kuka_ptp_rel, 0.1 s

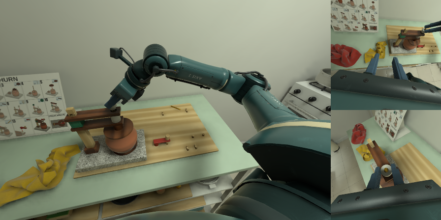R joints 77 50 -64 117 -103 63 18, 495 -85 274, 48 57 -67, 76 -65 0, 29. L joints 67 79 -23 124 -77 85 12, 399 279 390, 57 -41 -71, -58 -81 0, 36. Torso joints 441. Base. Head -32 39. Camera 102 -46 521, 66 -42 -63, -54 -84 0

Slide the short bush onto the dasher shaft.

R: PTP_REL {A1 -0.33, A2 0.09, A3 -0.10, A4 0.09, A5 -0.29, A6 -0.26, A7 -0.02}
R: GRIP(0.0)
